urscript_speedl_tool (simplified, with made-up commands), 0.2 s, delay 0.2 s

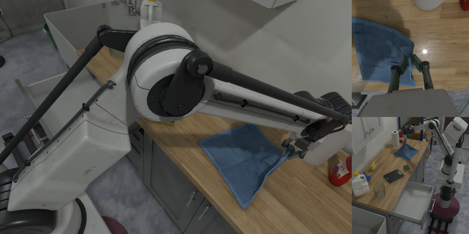R 474 619 395, 5 100 5, 75 0 -66, 6. Base. Camera 1633, 9 76 65, 99 -11 0

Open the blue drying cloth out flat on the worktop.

speedl(in_tool([0.033, 0.105, 0.106, 0.03, 0.02, 0.46]), a=5)
rq_move(241)
set_base([0.000, 0.000, 0.00])
